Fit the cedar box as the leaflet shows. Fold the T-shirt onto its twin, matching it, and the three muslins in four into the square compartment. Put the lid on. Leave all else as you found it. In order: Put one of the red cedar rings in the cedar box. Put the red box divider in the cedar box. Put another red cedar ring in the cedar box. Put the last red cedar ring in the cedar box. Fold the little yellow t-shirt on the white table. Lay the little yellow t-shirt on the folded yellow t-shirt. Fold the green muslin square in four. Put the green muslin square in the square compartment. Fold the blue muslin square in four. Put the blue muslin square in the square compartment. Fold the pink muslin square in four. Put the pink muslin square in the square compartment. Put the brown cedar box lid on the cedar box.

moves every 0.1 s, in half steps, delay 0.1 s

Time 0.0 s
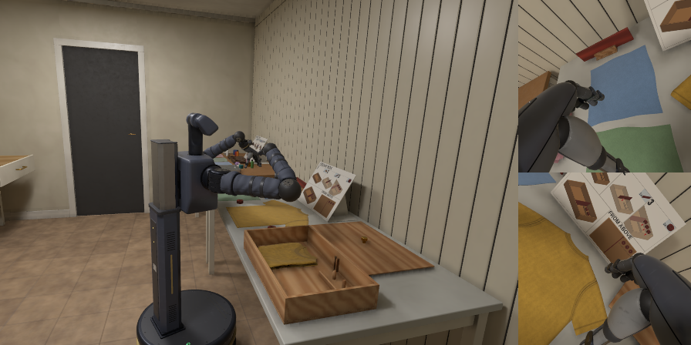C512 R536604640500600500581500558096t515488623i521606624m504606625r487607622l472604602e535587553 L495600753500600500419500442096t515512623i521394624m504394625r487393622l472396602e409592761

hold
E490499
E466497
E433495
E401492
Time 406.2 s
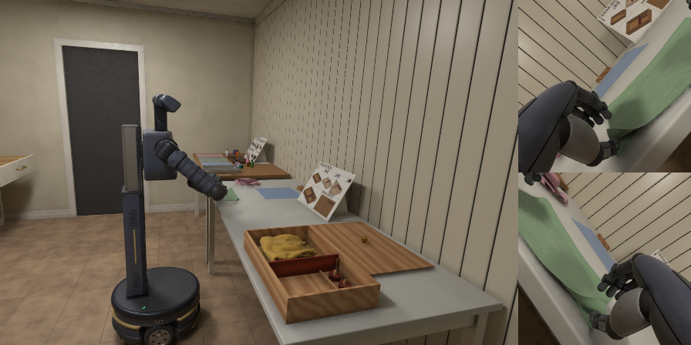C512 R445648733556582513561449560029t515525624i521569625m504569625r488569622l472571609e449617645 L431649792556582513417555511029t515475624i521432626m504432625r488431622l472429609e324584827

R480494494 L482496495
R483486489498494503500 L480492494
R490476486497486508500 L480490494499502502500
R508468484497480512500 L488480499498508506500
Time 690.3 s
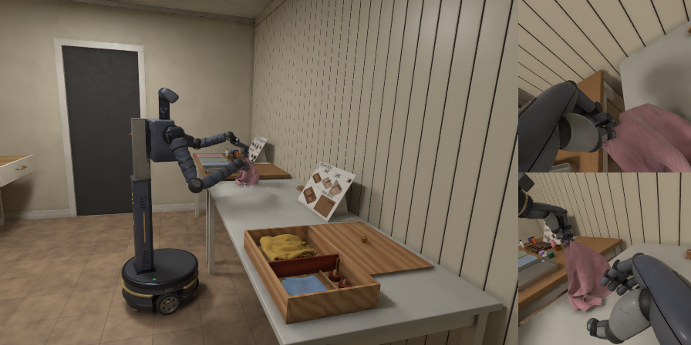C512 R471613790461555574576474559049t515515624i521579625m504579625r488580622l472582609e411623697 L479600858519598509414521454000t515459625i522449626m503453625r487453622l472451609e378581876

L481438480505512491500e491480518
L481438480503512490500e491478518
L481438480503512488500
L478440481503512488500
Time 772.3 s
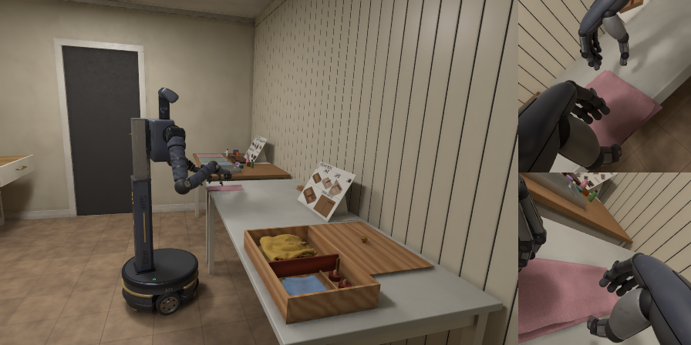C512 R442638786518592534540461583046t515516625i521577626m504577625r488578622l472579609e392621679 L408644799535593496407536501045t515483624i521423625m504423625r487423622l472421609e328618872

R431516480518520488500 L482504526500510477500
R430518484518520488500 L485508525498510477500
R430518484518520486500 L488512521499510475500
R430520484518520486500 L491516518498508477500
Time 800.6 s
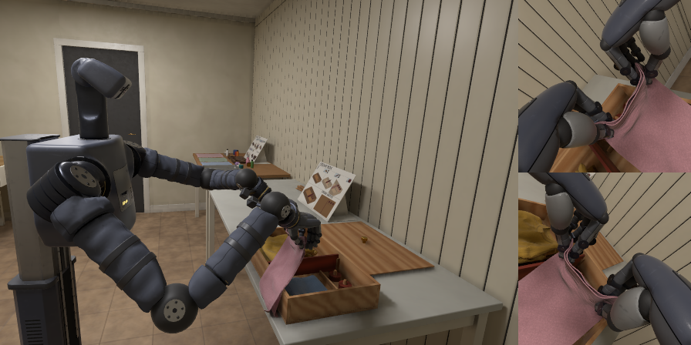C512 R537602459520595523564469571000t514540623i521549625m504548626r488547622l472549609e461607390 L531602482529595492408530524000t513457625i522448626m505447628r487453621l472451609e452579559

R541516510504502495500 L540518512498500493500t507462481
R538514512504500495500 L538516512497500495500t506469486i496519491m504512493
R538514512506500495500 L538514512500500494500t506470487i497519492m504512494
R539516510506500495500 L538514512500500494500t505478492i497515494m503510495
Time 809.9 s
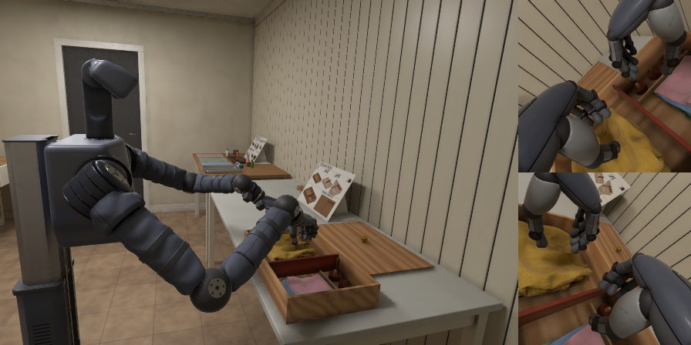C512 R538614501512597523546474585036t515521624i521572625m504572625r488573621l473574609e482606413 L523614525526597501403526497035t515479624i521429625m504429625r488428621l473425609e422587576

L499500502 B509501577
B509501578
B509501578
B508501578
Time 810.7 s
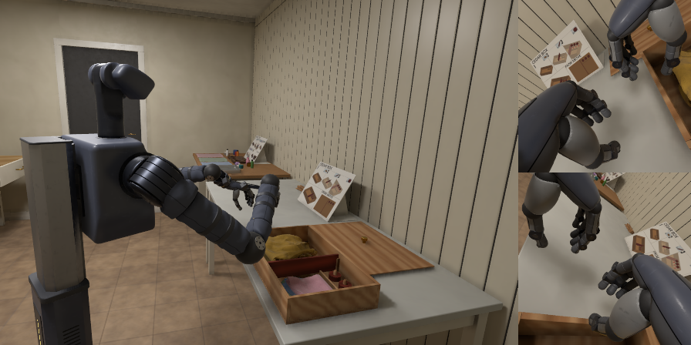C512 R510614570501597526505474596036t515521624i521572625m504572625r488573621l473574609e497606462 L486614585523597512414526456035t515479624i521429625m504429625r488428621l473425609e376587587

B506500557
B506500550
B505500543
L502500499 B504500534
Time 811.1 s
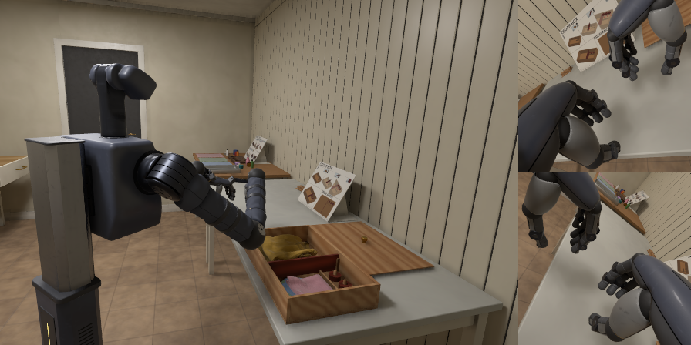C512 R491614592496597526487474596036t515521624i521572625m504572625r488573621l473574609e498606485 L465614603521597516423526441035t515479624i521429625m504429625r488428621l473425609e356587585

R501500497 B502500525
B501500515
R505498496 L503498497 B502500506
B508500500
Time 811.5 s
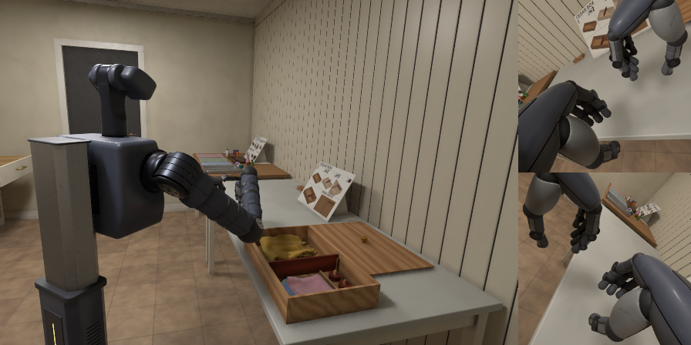C512 R481614601494597525479474594036t515521624i521572625m504572625r488573621l473574609e497606495 L454614610519597517429526435035t515479624i521429625m504429625r488428621l473425609e347588583

B518500499
R501504504 B530500499
B542500499
B551500499
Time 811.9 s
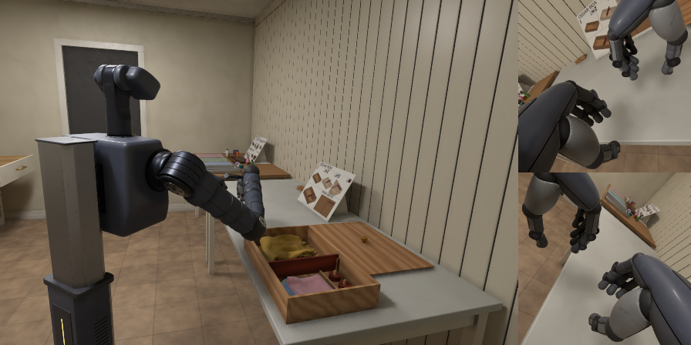C512 R485614609494596526479474594036t515521624i521572625m504572625r488573621l473574609e502606506 L458614618519596518429526435035t515479624i521429625m504429625r488428621l473425609e353588594

B557500499
B560500499
B562500499
B561500499
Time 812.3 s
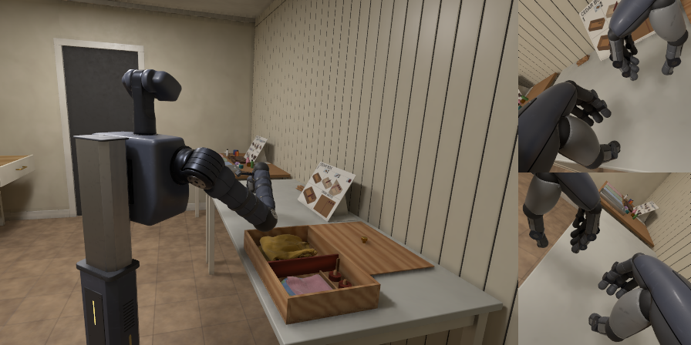C512 R496614630494597525480474594036t515521624i521572625m504572625r488573621l473574609e511606523 L469614638519597517429526435035t515479624i521429625m504429625r488428621l473425609e362587612

B557500499
L499500498 B551500500
B543500500
B533500500
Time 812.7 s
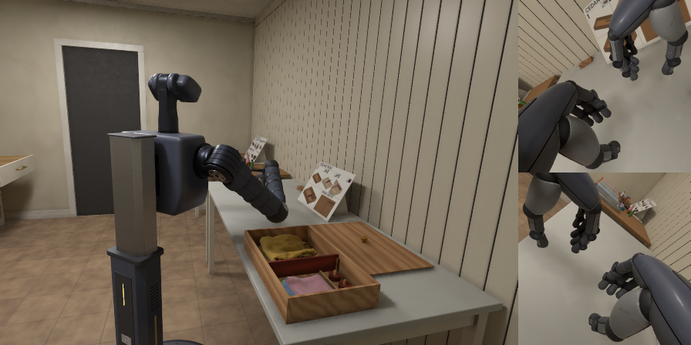C512 R508615652494597525480474594036t515521624i521572625m504572625r488573621l473574609e523606545 L481615661519597517428526435035t515479624i521429625m504429625r488428621l473425609e374587634

B521500500
B509500500
B501500497
B500500491
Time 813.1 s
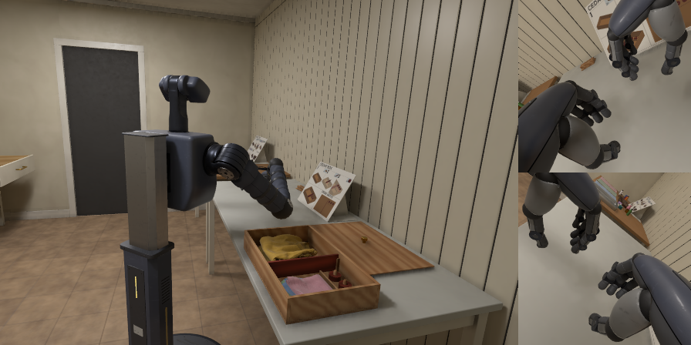C512 R513615661494597525480474595036t515521624i521572625m504572625r488573621l473574609e528606554 L486615670519597517428526435035t515479624i521429625m504429625r488428621l473425609e379588643

B501500482
B502500474
R505504502 L505502502 B503500466
L504500499500502500500 B504500459
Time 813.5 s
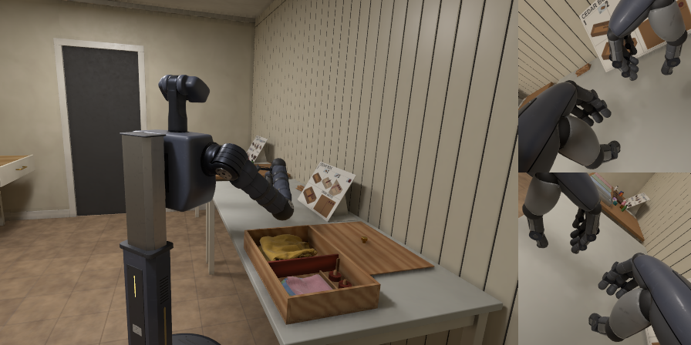C512 R519614656496597526485474595036t515521624i521572625m504572625r488573621l473574609e529606549 L493614667520597516425526439035t515479624i521429625m504429625r488428621l473425609e385588646

B504500453
R501498497 L501498497 B504500447
R501500497500502500500 B505500441
B506500435
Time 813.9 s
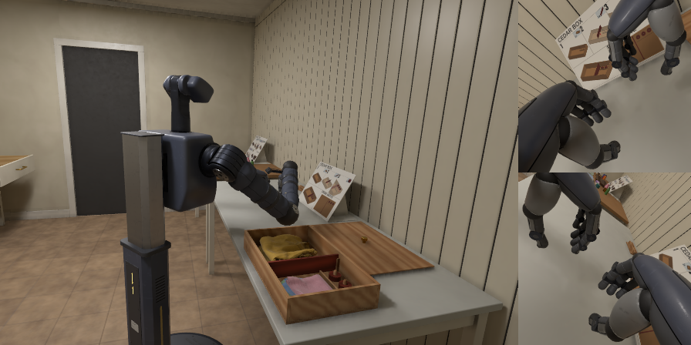C512 R541614640500597526501474597036t515521624i521572625m504572625r488573621l473574609e533606530 L517614654523597512416526453035t515479624i521429625m504429625r488428621l473425609e410587652

R502500499 B506500431
L501500497 B506500427
B506499424
B507499421
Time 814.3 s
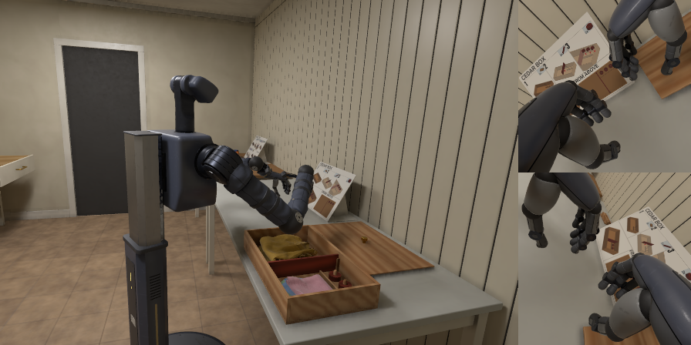C512 R564614613506597525522474594036t515521624i521572625m504572625r488573621l473574609e532606507 L544614632525597507408526472035t515479624i521429625m504429625r488428621l473425609e439588653

R500500497 B507499419
B507499418
B507499418
B507499419
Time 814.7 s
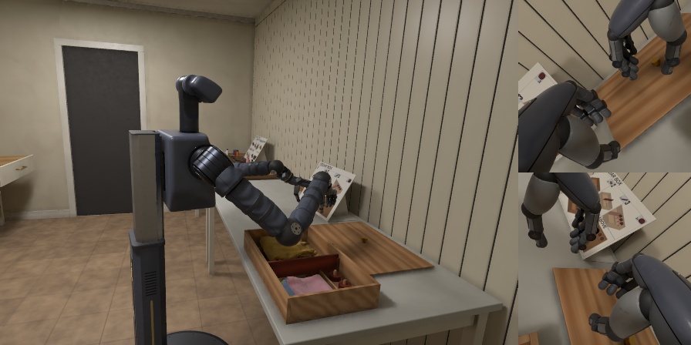C512 R583614576512597523545474585036t515521624i521572625m504572625r488573621l473574609e525606481 L568614600526597501403526496035t515479624i521429625m504429625r488428621l473425609e472588647

B506499421
B506499423
B506499425
B506499429
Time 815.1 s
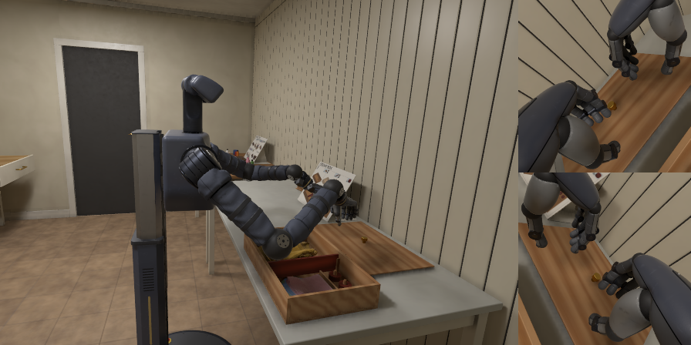C512 R591614538517597520564474572036t515521624i521572625m504572625r488573621l473574609e513606460 L583614565525597495405526519035t515479624i521429625m504429625r488428621l473425609e501588633

B506499434
R500500502 B505499438
B505500443
B504500450
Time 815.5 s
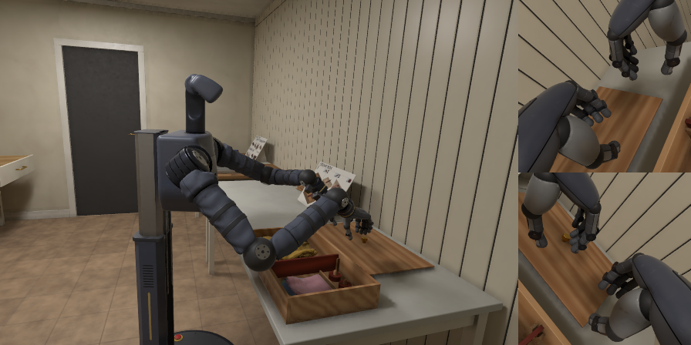C512 R592614505521597516578474558036t515521624i521572625m504572625r488573621l473574609e500606445 L588614533524597490411526538035t515479624i521429625m504429625r488428621l473425609e521588617

R500498502 B504500456
L500500502 B503500463
B502500470
L500500504 B502500477
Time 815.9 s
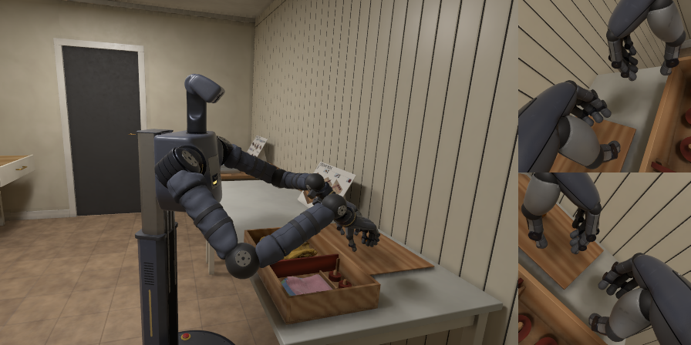C512 R589614486522597513584474548036t515521624i521572625m504572625r488573621l473574609e492606439 L589614514522597487416526548035t515479624i521429625m504429625r488428621l473425609e530588608

B501500485
R500500504 B500500493
hold
L500498504
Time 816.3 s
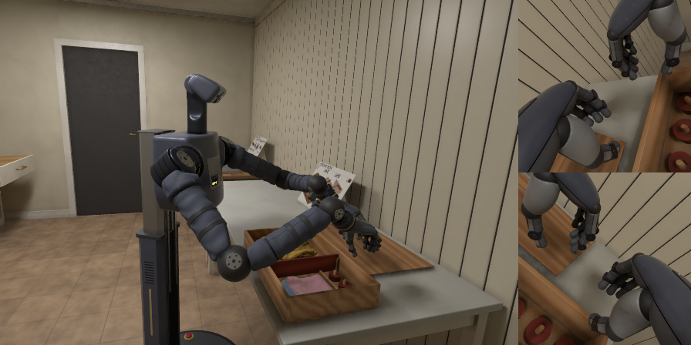C512 R587614479523597512586474544036t515521624i521572625m504572625r488573621l473574609e488606436 L588614507522597486419526553035t515479624i521429625m504429625r488428621l473425609e534588603

hold
R500500500500498500500
L500500498
hold
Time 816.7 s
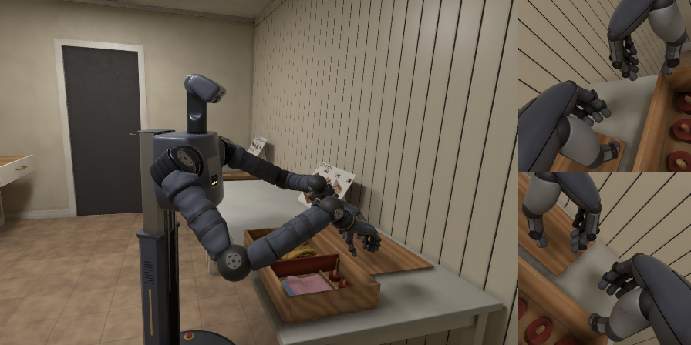C512 R587614479523597512586474544036t515521624i521572625m504572625r488573621l473574609e488606436 L588614507522597486419526552035t515479624i521429625m504429625r488428621l473425609e534587604

hold
hold
E505510
E514527
E521541
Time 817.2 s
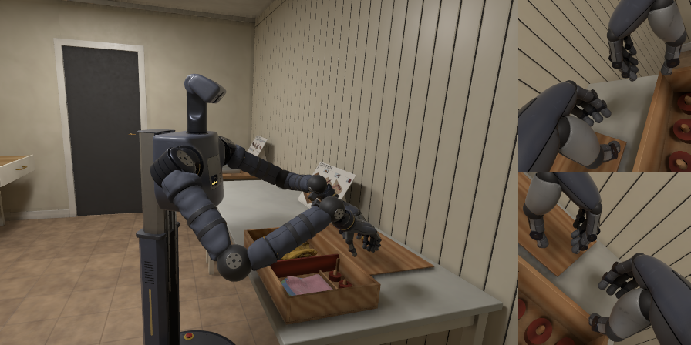C512 R587614479523597512586474545036t515521624i521572625m504572625r488573621l473574609e488606436 L588614507522597486419526552035t515479624i521429625m504429625r488428621l473425609e534588603

E520538
hold
hold
hold
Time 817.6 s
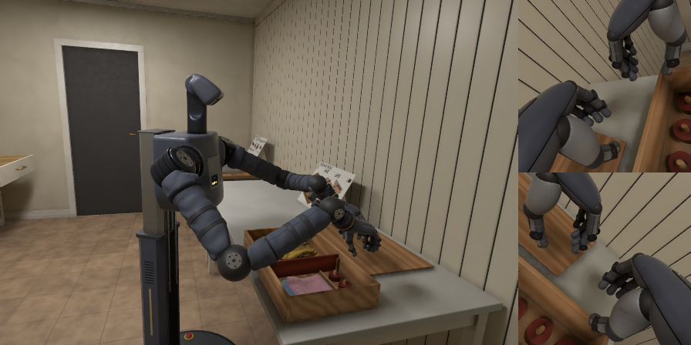C512 R587614479523597512586474545036t515521624i521572625m504572625r488573621l473574609e488606436 L588614507522597486419526552035t515479624i521429625m504429625r488428621l473425609e534588603

hold
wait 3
R491500486500498500500t500505500i500496500m500495500r500496500l500496500 L509502516500498502500t500505500i500494500m500494500r500495500l500495500
R480498467500496498500 L518506535502498502500
R466498448502496498500t500505500i500496500m500495500r500496500l500496500 L529510553504496504500
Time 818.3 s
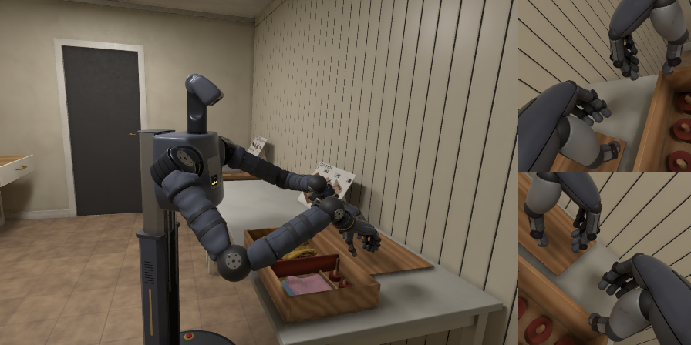C512 R585614477523597512585474545031t515523624i521570625m504570625r488571621l473572609e485606434 L590615510521597486418525552041t515481624i521425625m504425625r488425621l473423610e534587606

R459498436502494498500t500504500i500496500m500495500r500496500l500495500 L537510566504494506500
R455498430502492498500t500503500i500496500m500495500r500496500l500495500 L540512574504494506500
R455498428502492496500t500503500i500496500m500495500r500496500l500495500 L540512576504494506500
R455498428502494496500t500503500i500496500m500495500r500496500l500495500 L540512574504494508500
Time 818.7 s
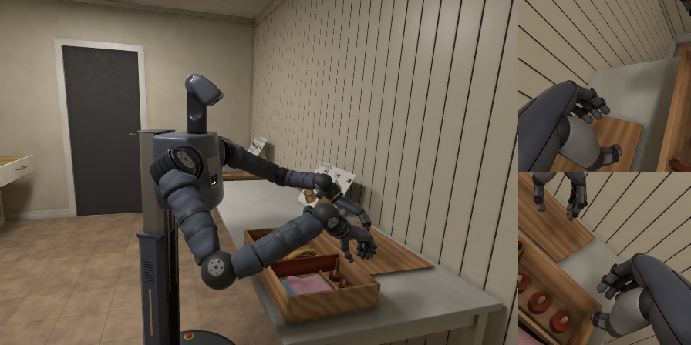C512 R578614465524596514583472549022t515528624i521566625m504564625r488566621l473567609e477607426 L596617522518598489416521550046t515483624i521423625m504423625r488423621l473421609e532586612

R455498430502494498500t500504500i500496500m500495500r500496500l500494500 L540512574504494508500e494480532
R455498430502492498500i500495500m500495500r500496500l500494500 L540512574504494506500
R455500430502492498500t500504500i500495500m500495500r500496500l500494500 L540512574504494506500
R455500430502494498500t500504500i500495500m500495500r500496500l500494500 L539516570504494506500
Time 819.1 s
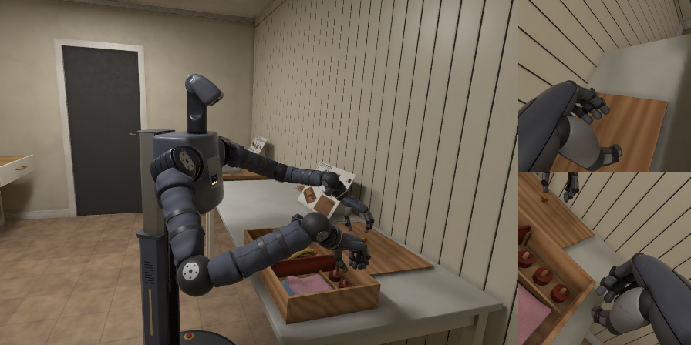C512 R568613449526595517579469552012t515532624i521561625m504558625r488561621l472560609e465605417 L605620539513599493413515546046t515484624i521423625m504423625r488423621l473421609e531582619

R453502432502492498500t500504500i500495500m500495500r500496500l500495500 L537518566504494506500
R451504436502492498500t500504500i500495500m500496500r500496500 L535520562504496504500
R449506439502492498500t500504500i500495500r500496500 L533520556504496504500
R445510443502490498500t500504500i500496500r500496500 L532522550502496504500
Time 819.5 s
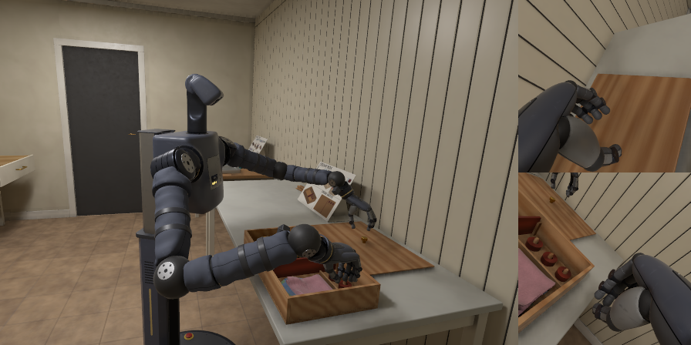C512 R557613434527594520575466556002t515536624i521554626m504552625r488556621l472553610e454602410 L614624554508600496410509543046t515484624i521423625m504423625r488423621l473421609e530581622

R442514447502490498500t500504500r500496500 L530524545502496504500
R440516453502490498500t500504500 L526526543504496504500
R440516457502490498500t500508497i499494498m500497499 L524524539502496504500
R440518459502488498500t502521491i499487495m501494497 L524524537502496504500
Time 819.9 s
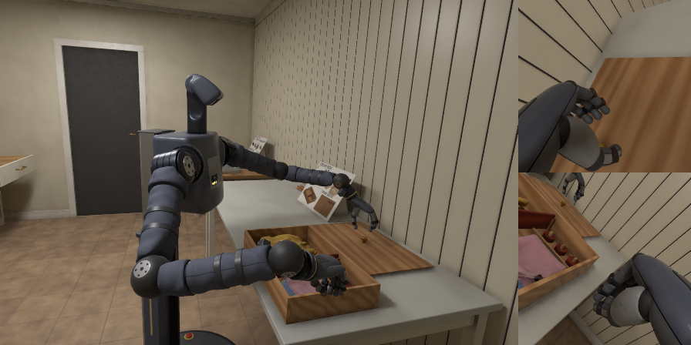C512 R543617421528593524570463562000t515541625i521552626m504551625r488551621l472553609e439601407 L621630566504600498409505540046t515484624i521423625m504423625r488423621l473421609e530581621

R438520463502488498500t503524489i498485494m501493497 L524526537502496504500
R438522463502488498500t502514494i499490496m500497498 L524526537502496504500
R440520465502490498500t501503499i500495498m499500500 L522526535502496502500
R453516472502492500500t501499500i503497499m500501500 L519520529502496502500
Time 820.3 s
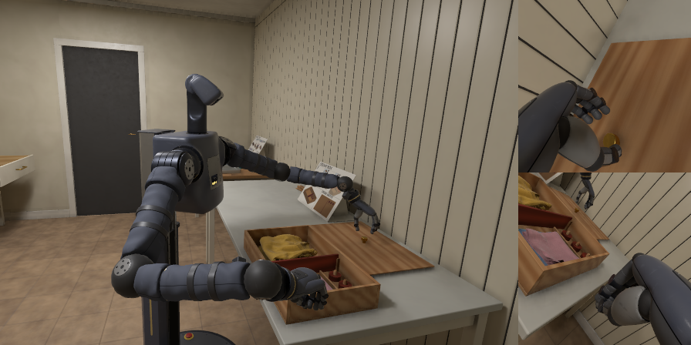C512 R529621413528592528563460567000t514544623i520552626m504549625r488551621l472553609e430601408 L626636574501600499407501537046t515484624i521423625m504423625r488423621l473421609e532582618

R467510482502494500500 L513514519
R484506491i500498499 L508506508
R496502498t500501499
Rm500499500
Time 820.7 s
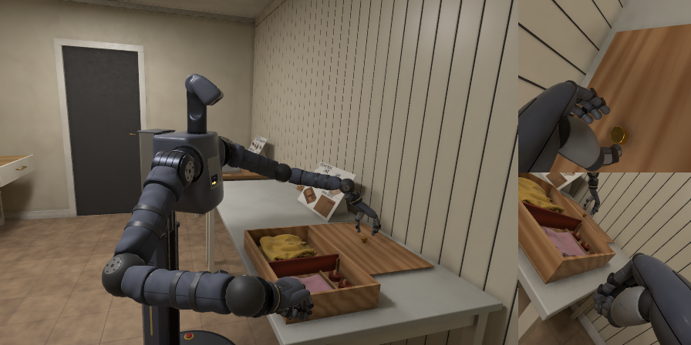C512 R523623409527591530560459568000t515542624i522551626m504550625r488551621l472553609e428600408 L628638577500600500407500536046t515484624i521423625m504423625r488423621l473421609e532582616

hold
hold
L500504502
Rt500502500 L500510502
L498518500e502500498
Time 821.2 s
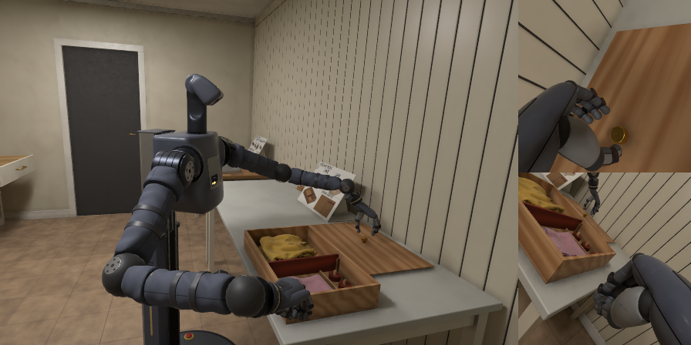C512 R523623410527591530561459568000t515541623i522551626m504549625r488551621l472553609e428600408 L628639578500600500407500536046t515484624i521423625m504423625r488423621l473421609e532582616

L498522500
Ri499497499 L498524502
L498526500
L498526500
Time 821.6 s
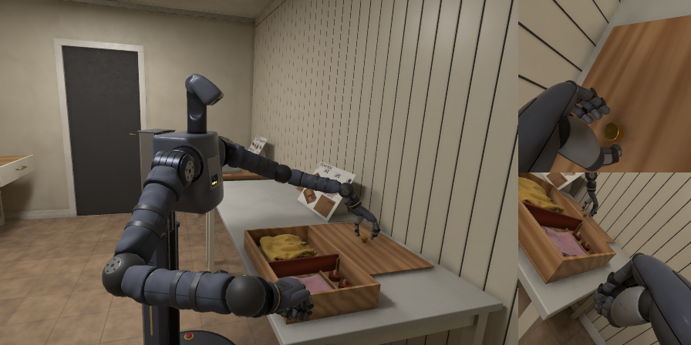C512 R523623410527591530561459568000t515542624i522551626m504549625r488551621l472553609e428600408 L628644578500600500407500536046t515484624i521423625m504423625r488423621l473421609e532583615

L498524500
L500518500
L500512500
hold
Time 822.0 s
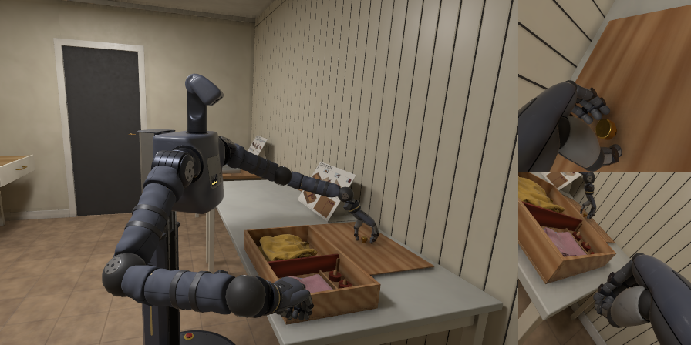C512 R523623410527591530561459568000t515542624i521551626m504549625r488551621l472553609e428600408 L628649578500600500407500536046t515484624i521423625m504423625r488423621l473421609e532585613

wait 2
Lt500495500i500505500m500505500r500505500l500504500
hold
Lt500495500i500505500m500505500r500505500l500504500
Lt500496500i500505500m500505500r500505500l500504500
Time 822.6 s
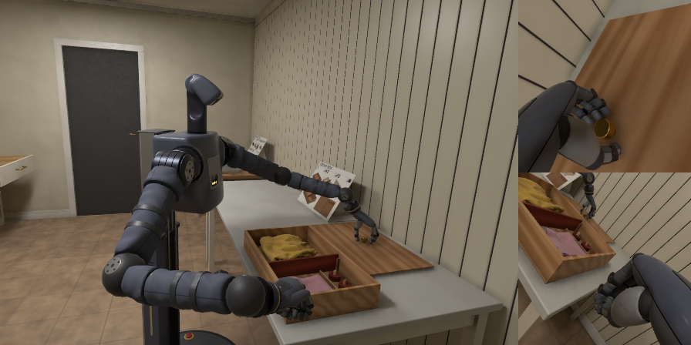C512 R523623410527591530561459568000t515542624i521551626m504549625r488551621l472553609e428600408 L628649578500600500407500536039t515480624i521426625m504426625r488426621l473424609e532585613

Lt500497500i500505500m500505500r500505500l500504500
Lt500497500i500505500m500505500r500504500l500504500
Lt500497500i500505500m500505500r500504500l500504500
Lt500496500i500505500m500505500r500504500l500505500
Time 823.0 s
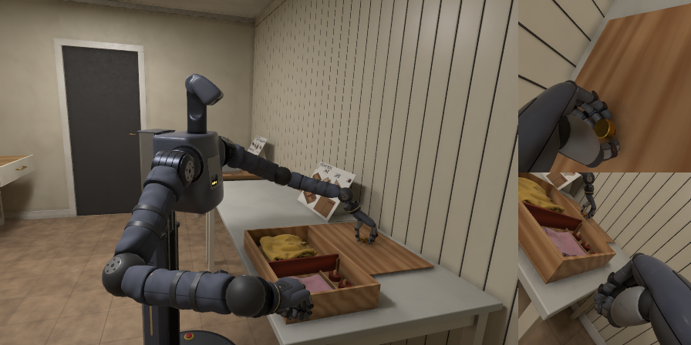C512 R523623410527591530561459568000t515542624i521551626m504549625r488551621l472553609e428600408 L628649578500600500407500536028t515476624i521433625m504433625r488433621l472429609e532585613

Lt500496500i500505500m500505500r500504500l500505500
Lt500496500i500505500m500505500r500504500l500506500
Lt500501500i500505500m500505500r500504500l500506500
Lt500494499i500504499m500501499r500507500l500507500
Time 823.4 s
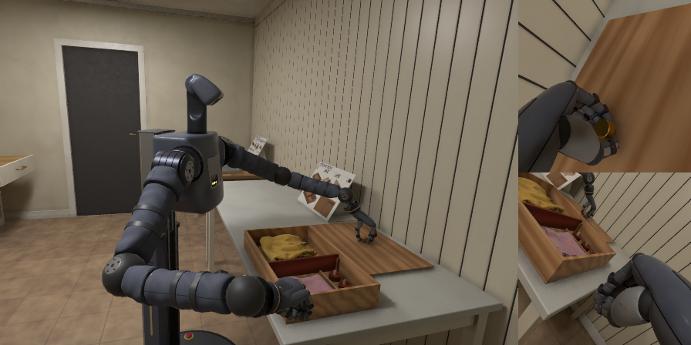C512 R523623410527591530561459568000t515542624i521551626m504549625r488551621l472553609e428600408 L628649578500600500407500536021t515473625i521438626m504438626r488438621l472436609e532585613

Lt502479494i499510496m500504498
Lt504466487i499516493m500507496
Lt504464484i499519492m500509496
Lt504465484i499521492m500510496r500501500l500502500
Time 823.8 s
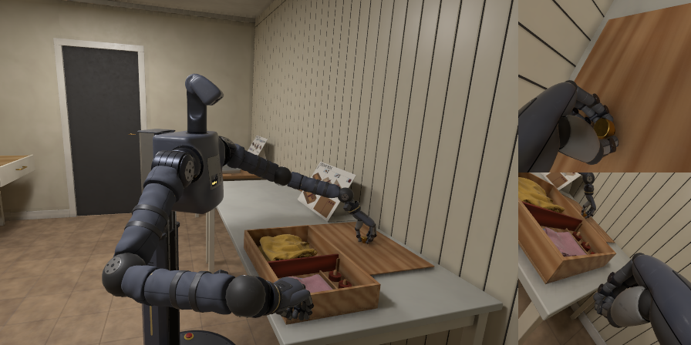C512 R523623410527591530561459568000t515542624i521551626m504549625r488551621l472553609e428600408 L627649578500600500407500536016t515470624i521439625m504440625r488444621l472441610e532585613

hold
hold
L500498500
hold
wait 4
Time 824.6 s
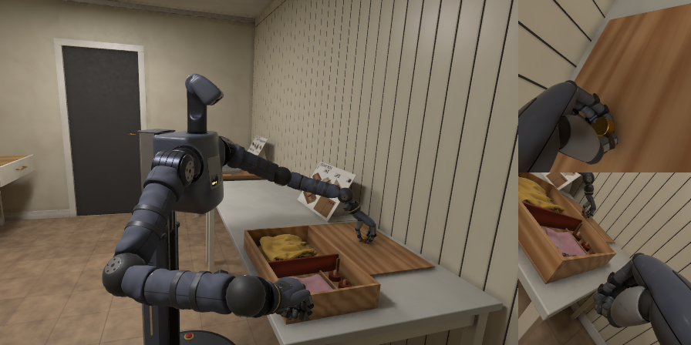C512 R523623410527591530561459568000t515542624i521551626m504549625r488551621l472553609e428600408 L628649578500600499407501536015t515469624i521438625m503440625r488444621l472443609e532586613

hold
Lt503467485m501510495
L498496500
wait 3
L498494500
L500490500
L500484500
L500480500
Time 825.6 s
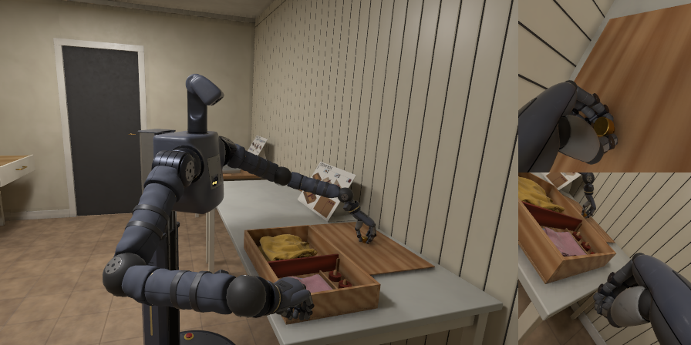C512 R523623410527591530561459568000t515542624i521551626m504549625r488551621l472553609e428600408 L628649578500600499407500536015t515469624i521438625m503440625r488444621l472443609e532585614

L498476500
L498476500i498523491
L500478500
L500474498
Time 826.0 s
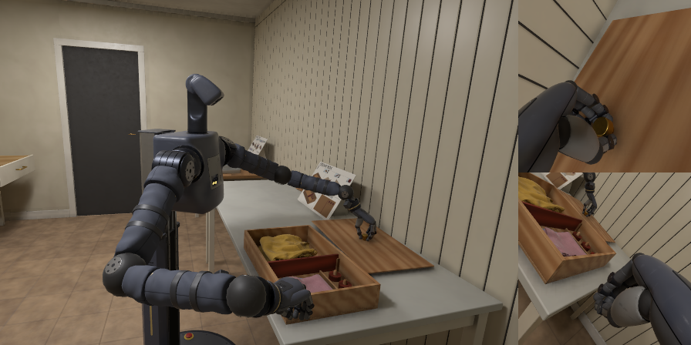C512 R523623410527591530561459568000t515542624i521551626m504549625r488551621l472553609e428600408 L628645578500600500407500536014t513468623i518438626m503441625r488444621l472443609e532584615

L500474498i502522491m502510495
L498478500
L498484500
L498486500t501468486i502525490m501509496
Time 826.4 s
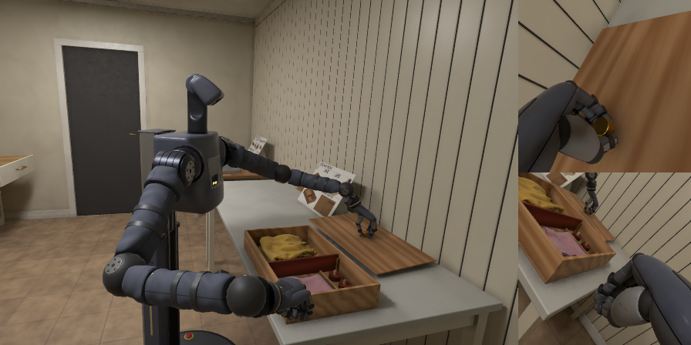C512 R523623410527591530561459568000t515542624i521551626m504549625r488551621l472553609e428600408 L628642578500600500407500536014t516468623i518437626m504441625r488444621l472443609e532583616

L498488500
hold
Li495519492m501512495
hold
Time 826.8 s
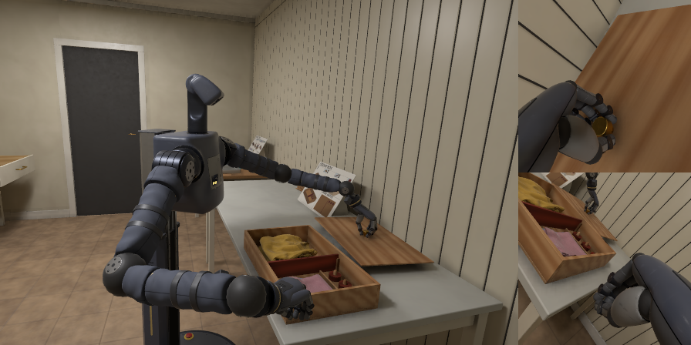C512 R523623410527591530561459568000t515542624i521551626m504549625r488551621l472553609e428600408 L628641578500600500407500536012t511468623i526443625m504439625r488444621l472443609e532583616

Lt508468486m501512495
L498486498
L498476498
L496462498
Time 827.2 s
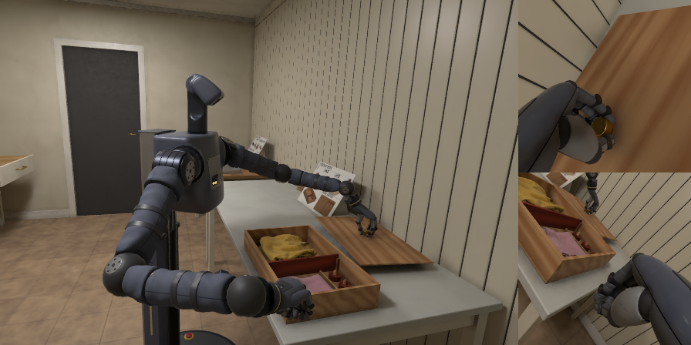C512 R523623410527591530561459568000t515542624i521551626m504549625r488551621l472553609e428600408 L628640578500600500407500536012t512467623i524442625m504439625r488444621l472443609e532582616

L494454498502498500500t508469486i496519491
L496452496
L496454496
L494454496500498498500
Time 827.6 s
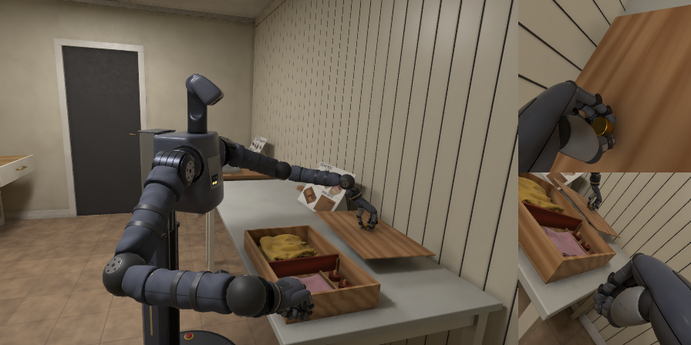C512 R523623410527591530561459568000t515542624i521551626m504549625r488551621l472553609e428600408 L627631577499600501406499535012t513467623i525442625m504439625r488444621l472443609e532579619

L492452494
L484452489500498500500t509469486i495520491
L477456483e497482518
L467466474500498500500e493488520
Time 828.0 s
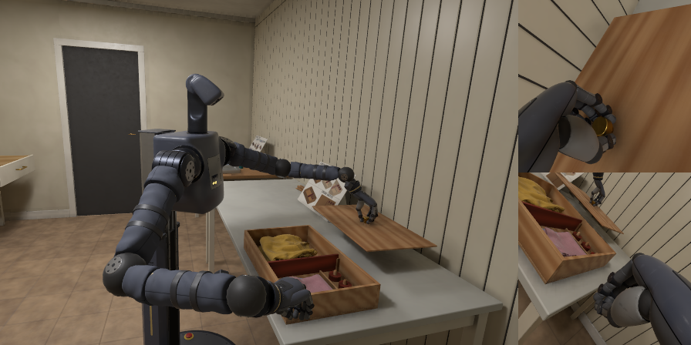C512 R523623410527591530561459568000t515542624i521551626m504549625r488551621l472553609e428600408 L625623575500600500406500534012t513467623i525442625m504439625r488444621l472443609e532577621

L459478468e491496518
L456488466500498500500i495521490m501513494e489500517
L454492464e489504514
L454494464500498500500e489506512
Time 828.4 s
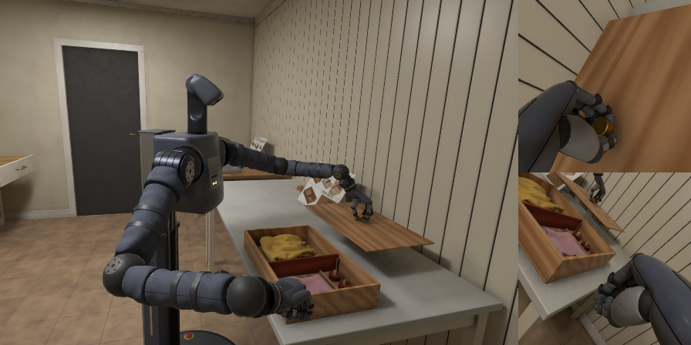C512 R523623410527591530561459568000t515542624i521551626m504549625r488551621l472553609e428601408 L616620568500600501405500533012t515468623i525442625m504440625r488445621l472443609e530576625

L454494464e492504510
L452496464500498500500t508468485e494504508
L454494464e496504504
L454494464e498504502
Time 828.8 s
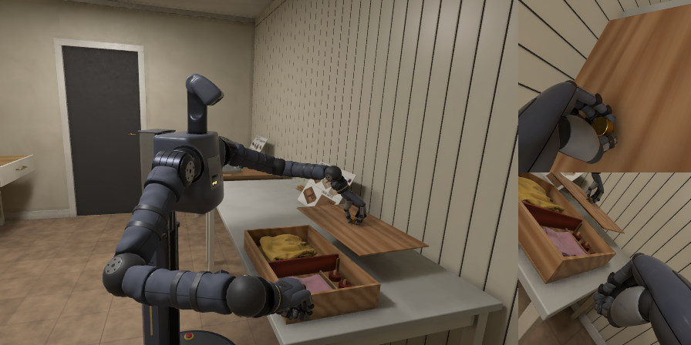C512 R523623410527591530561459568000t515542624i521551626m504549625r488551621l472553609e428600408 L605620559501600500405500531012t515468623i525442625m504440625r488445621l472443609e528577627

L454494464500498500500e498504500
L454494464e500506496
L452494464500498500500e500506496
L452496464i495522489e502506494
